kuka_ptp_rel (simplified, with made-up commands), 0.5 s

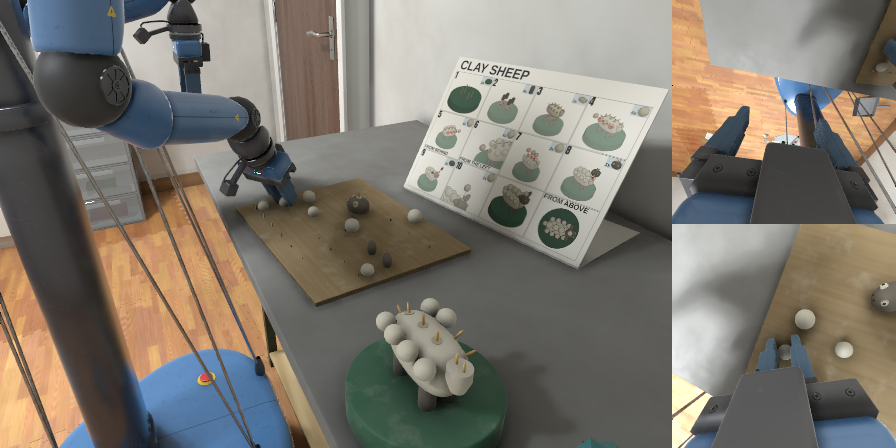R joints -46 -21 96 -7 -45 14, 307 -7 28, 40 30 -87, 59 -81 -1, 21. L joints 0 -40 142 0 -106 0, 177 216 201, -7 0 -100, 0 -100 0, 94. Torso joints 831. Base. Camera 59 -916 454, 32 82 -47, 92 -38 -4

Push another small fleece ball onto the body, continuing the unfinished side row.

R: PTP_REL {A1 0.29, A2 -1.24, A3 4.64, A4 -0.07, A5 -4.02, A6 -0.27}
R: GRIP(0.0)
L: PTP_REL {A1 -0.06, A2 -0.04, A3 0.02, A4 0.00, A5 0.03, A6 0.06}
